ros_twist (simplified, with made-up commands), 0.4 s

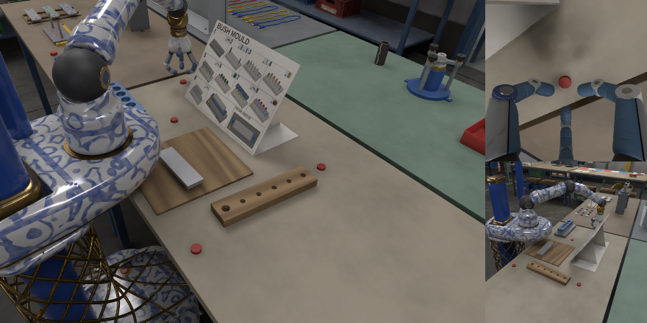R 584 329 47, 0 0 -100, -34 94 0, 39, tips 0 -28 132, 24 14 133, -24 13 132. Base. Camera -237 -722 707, 58 50 -64, 68 -73 3

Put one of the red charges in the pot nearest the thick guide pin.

twist: {linear: {x: 0.009, y: 0.003, z: -0.002}, angular: {x: 0.00, y: 0.00, z: 0.00}}
gripper: {position: 0.039}
thumb: {thumb_x: 0.000, thumb_y: 0.000, thumb_z: 0.000}
index: {index_x: 0.000, index_y: 0.000, index_z: 0.000}
middle: {middle_x: 0.000, middle_y: 0.000, middle_z: 0.000}
cmd_vel: {linear: {x: 0.000, y: 0.000}, angular: {z: 0.000}}
